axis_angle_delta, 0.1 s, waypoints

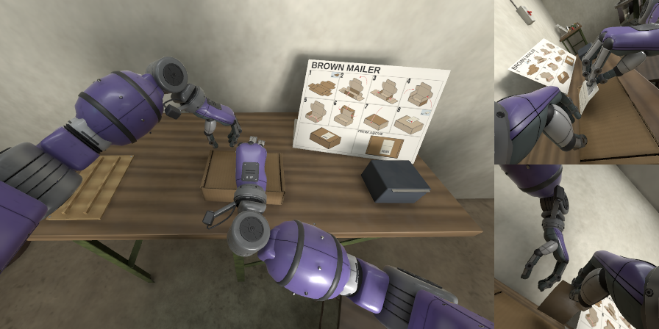R 526 -5 960, 86 -9 -50, 50 -1 87, 0, tips 16 40 124, 22 50 126, 4 51 125, -12 47 121. L 587 68 932, -1 1 -100, -26 97 2, 31, tips 15 -23 124, 21 -70 126, 4 -70 125, -13 -71 122. Base. Head 0 48. Camera 167 0 1307, 67 0 -74, 0 -100 0

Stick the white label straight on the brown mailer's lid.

right position: 0.0 0.0 -1.4; rotation: 0.39 0.08 0.92 0.2; thumb: 0.2 1.2 -0.4; index: -0.1 -0.8 -0.3; middle: 0.1 -0.3 -0.1; ring: 0.0 0.0 0.0
left position: 0.0 -2.9 0.0; rotation: -0.14 -0.40 0.91 0.4; gripper: 3.1; index: 0.0 0.0 -0.1; middle: 0.0 0.0 0.0; ring: 0.0 0.0 0.0
base: 0.0 0.0 0.0
head: 0.0 -0.1
